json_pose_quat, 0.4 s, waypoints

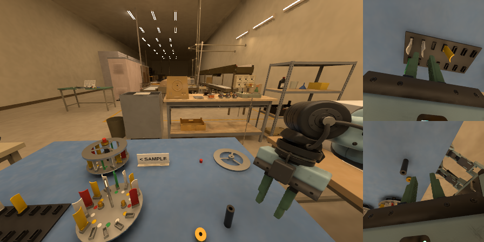R 414 -217 155, -12 24 -96, -87 -49 -1, 28. L 518 576 108, -1 0 -100, -2 -100 0, 22. Base. Camera 228 -4 434, 94 -4 -35, -5 -100 0
{"right": {"position": [0.414, -0.217, 0.155], "rotation": [0.074, -0.855, 0.500, 0.114], "gripper": 0.028}, "left": {"position": [0.518, 0.576, 0.108], "rotation": [0.002, 1.000, -0.009, -0.006], "gripper": 0.022}, "base": [0.000, 0.000, 0.000]}

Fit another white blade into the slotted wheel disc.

{"right": {"position": [0.413, -0.217, 0.155]}, "left": {"position": [0.520, 0.577, 0.100], "rotation": [0.000, 1.000, 0.000, -0.003]}}
